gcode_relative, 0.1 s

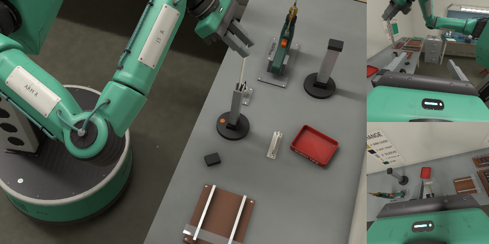R 684 -183 365, 75 -16 -64, -22 -98 -1, 24. L 518 80 287, -15 -99 -7, -98 15 -10, 110. Camera 663 -932 1157, -9 55 -83, 99 17 1

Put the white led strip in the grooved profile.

T1 G91 G1 X1.6 Y2.3 Z0.0 A0.0 B0.0 C0.0 S18.1
T2 G91 G1 X0.0 Y-0.3 Z0.0
